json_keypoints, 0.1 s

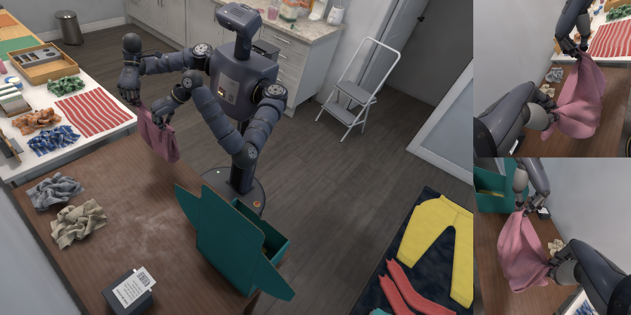R 494 -148 361, -3 3 -100, 77 63 0, 0, tips 14 40 125, 21 53 126, 4 53 126, -12 47 121, -28 49 110. L 490 28 362, -4 -4 -100, -80 60 0, 0, tips 14 -38 124, 22 -53 126, 1 -51 125, -13 -47 122, -27 -49 109. Base. Camera 959 757 1057, -56 -43 -71, -69 72 11
{"right": {"points": [497.6, -152.4, 481.1, 486.4, -154.8, 361.2, 501.8, -142.1, 361.2], "thumb": [14.5, 40.4, 124.9], "index": [21.3, 53.1, 126.3], "middle": [3.6, 52.9, 126.1], "ring": [-12.4, 46.9, 121.2], "little": [-28.0, 49.0, 109.6]}, "left": {"points": [494.2, 33.6, 482.0, 481.8, 34.2, 362.2, 497.9, 22.2, 362.2], "thumb": [14.2, -37.6, 124.3], "index": [22.0, -52.8, 126.4], "middle": [1.4, -50.6, 125.3], "ring": [-12.7, -47.2, 121.7], "little": [-27.1, -48.6, 109.3]}, "base": [0.0, 0.0, 0.000]}

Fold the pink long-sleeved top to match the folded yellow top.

{"right": {"points": [497.3, -152.4, 481.3, 486.1, -154.8, 361.4, 501.5, -142.2, 361.4], "thumb": [20.9, 84.0, 98.6], "index": [18.7, 27.1, 112.9], "middle": [5.0, 39.4, 118.7], "ring": [-12.4, 46.8, 121.2], "little": [-27.9, 48.9, 109.6]}, "left": {"points": [493.9, 33.6, 482.2, 481.5, 34.2, 362.4, 497.5, 22.3, 362.4], "thumb": [21.4, -78.9, 100.0], "index": [18.1, -26.2, 113.1], "middle": [4.8, -39.1, 118.3], "little": [-27.0, -48.6, 109.3]}}
